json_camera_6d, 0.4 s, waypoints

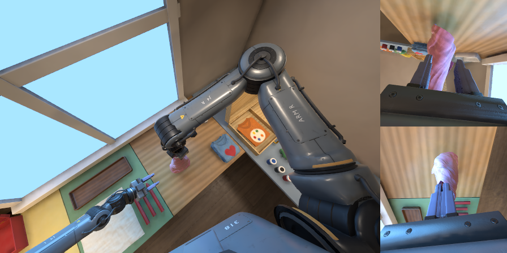R -56 130 635, 0 40 92, 74 62 -27, 2. L -208 308 735, 65 -23 73, -61 -73 31, 43. Base. Head -25 67. Camera 965, 0 -40 -92
{"right": {"position": [-0.056, 0.130, 0.635], "rotation": [0.676, -0.677, 0.291, 0.737, 0.620, -0.269], "gripper": 0.002}, "left": {"position": [-0.208, 0.308, 0.735], "rotation": [-0.461, 0.645, 0.610, -0.609, -0.730, 0.312], "gripper": 0.043}, "base": [0.000, 0.000, 0.000], "head": [-0.429, 1.162]}

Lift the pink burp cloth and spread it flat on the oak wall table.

{"right": {"position": [-0.056, 0.129, 0.634], "rotation": [0.455, -0.818, 0.352, 0.890, 0.418, -0.181], "gripper": 0.000}, "left": {"position": [-0.205, 0.308, 0.743], "rotation": [-0.453, 0.647, 0.614, -0.609, -0.727, 0.317], "gripper": 0.043}, "base": [0.000, 0.000, 0.000], "head": [-0.429, 1.162]}
